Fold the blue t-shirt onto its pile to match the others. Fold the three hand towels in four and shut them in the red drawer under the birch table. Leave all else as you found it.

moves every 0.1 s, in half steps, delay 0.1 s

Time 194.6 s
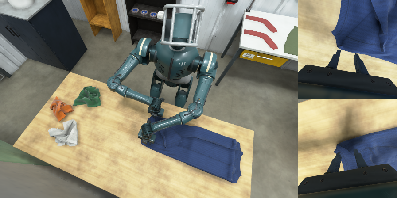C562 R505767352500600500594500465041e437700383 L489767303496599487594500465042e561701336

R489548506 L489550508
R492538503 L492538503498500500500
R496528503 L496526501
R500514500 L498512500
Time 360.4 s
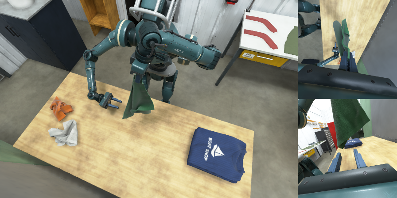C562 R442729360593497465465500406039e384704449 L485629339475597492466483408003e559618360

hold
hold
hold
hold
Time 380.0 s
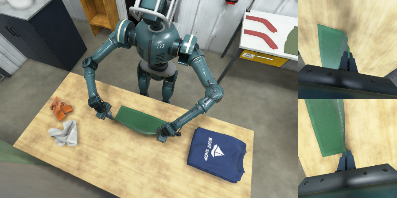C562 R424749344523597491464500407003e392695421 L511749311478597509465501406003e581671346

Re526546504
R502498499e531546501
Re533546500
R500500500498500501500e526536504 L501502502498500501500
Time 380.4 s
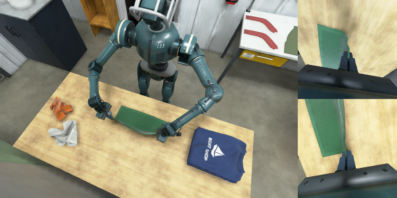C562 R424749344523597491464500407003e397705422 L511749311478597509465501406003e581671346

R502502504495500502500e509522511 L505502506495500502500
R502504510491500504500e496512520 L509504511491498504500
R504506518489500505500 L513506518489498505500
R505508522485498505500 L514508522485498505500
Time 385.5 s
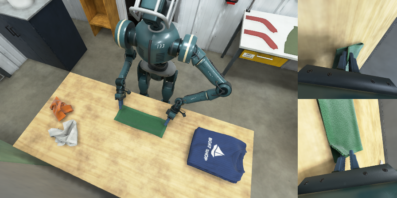C562 R433778375498567426477428435017e453739488 L524778338454567442476428435014e609695369

R500498500 L500496500
R499498503 L501496502
R498494510 L508494507
R496492520 L517492512
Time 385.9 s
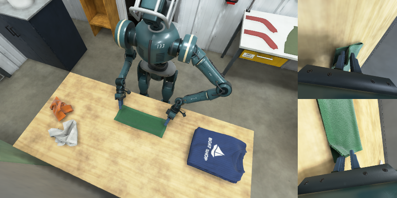C562 R433777375498567426477428435017e453739488 L524777338453567442477428435017e609695369

R493494527 L525494517
R491498533 L529498520
R488498536 L531498519
R489496534 L530496517
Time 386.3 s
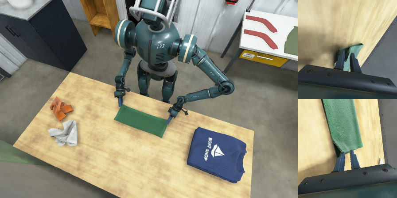C562 R432776380498567426477428435017e452737494 L529776342453567442476428435017e613693372

R492496530 L527496516
R492494526 L524494513
R492490521 L518488511
R495482518 L514482511
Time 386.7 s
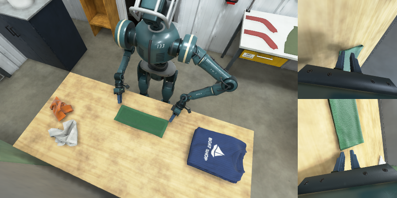C562 R430775387498567426477428435017e450734500 L535775345453567442476428435017e617690376

R497476517 L513476509
R498468514 L512470508
R498462510 L509462505
R499462507 L506460504
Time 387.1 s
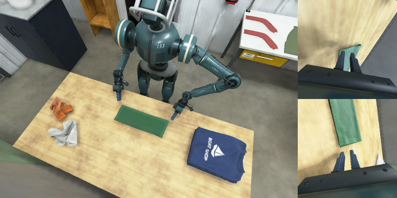C562 R429770390498567426477428435017e449732504 L538770347454567442476428435017e621685379

R499476503 L503474503
R498492501
hold
hold
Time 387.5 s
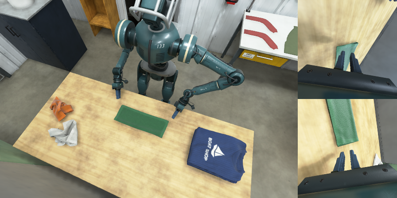C562 R429765391498567426477428435017e448731505 L539765348453567442476428435017e623682381

hold
B498496500
B493488500
B489480500
L497498503500500500500 B485473500
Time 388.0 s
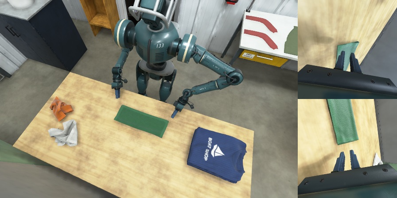C562 R427765394498568426477428435017e446731507 L537765350453567442477428435017e622682383

B484470500
B483468501
B484470501
B486475500
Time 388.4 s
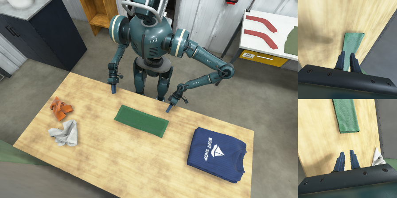C562 R417765405498567426477428435017e437731517 L527765362453567442477428435017e613682393

B490482500
B494490500
B498496500
B500497500
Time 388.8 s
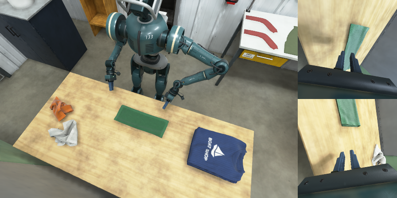C562 R412765411498567426477428435017e431731525 L522765368454567442477428435017e607682401

B500494500
B500490500
L498498501 B500485500
B500481501
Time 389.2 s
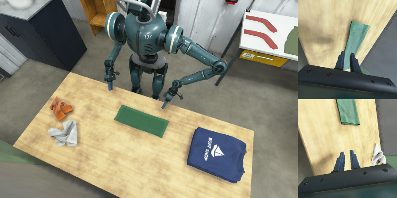C562 R409765412498567426477428435017e429731525 L519765369453567442477428435017e604682402

R500500500 B499478501
B499475500
B499472500
B499469500
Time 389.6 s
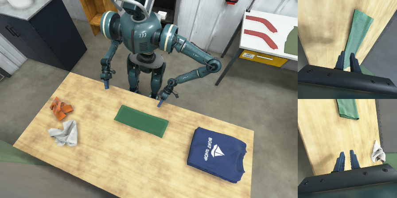C562 R401765416498567426477428435017e421731529 L510765372453567442477428435017e596682405

B499467501
B499466501
B500464501
B500462500
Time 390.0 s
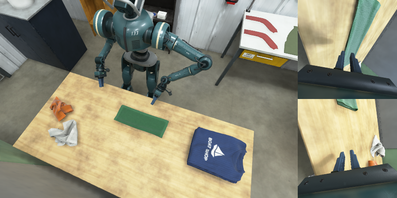C562 R388765421498567426477428435017e408731534 L498765378454567442477428435017e584682411

B499461500
B499461501
B499460501
B499461501
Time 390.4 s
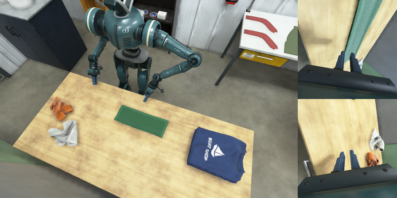C562 R372765427499567426477428435017e393731540 L482765384454567442477428435017e569682417

B499460500
B499462500
B499463501
B499465501
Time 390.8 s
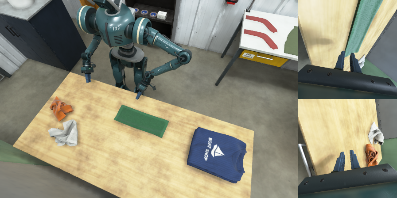C562 R357765433499567426477428435017e377731546 L467765390454567442477428435017e553682423

B499466501
B499468500
B500471500
B500474500
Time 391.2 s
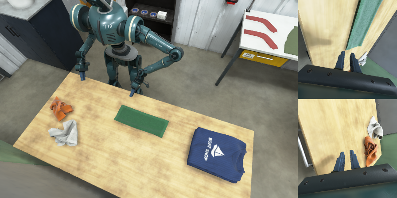C562 R344765438499567426477428435017e364731551 L454765396454567442477428435017e540682429

B500477501
B499481501
B499484500
B500488500
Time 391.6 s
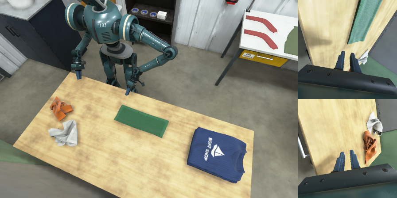C562 R336765441499567426477428435017e354731555 L446765399454567442477428435017e531682433

B500492500
B500495500
hold
hold
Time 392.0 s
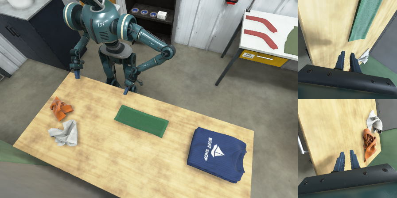C562 R333765443499567426478428435017e351731556 L443765400454567442477428435017e527682434

hold
E498504
E495516
E491526
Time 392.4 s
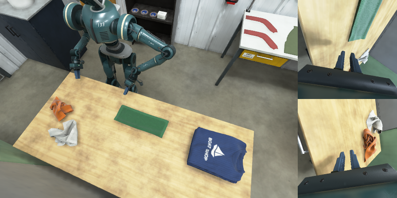C562 R333765442499567426478428435017e351731556 L443765400454567442477428435017e527682434

E492525
hold
hold
hold
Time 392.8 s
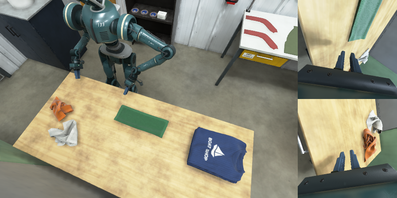C562 R333765442499567426477428435017e351731556 L443765400454567442477428435017e527682434

hold
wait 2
R492496493504502498503
R484490485507506497507
R475482476510508493500
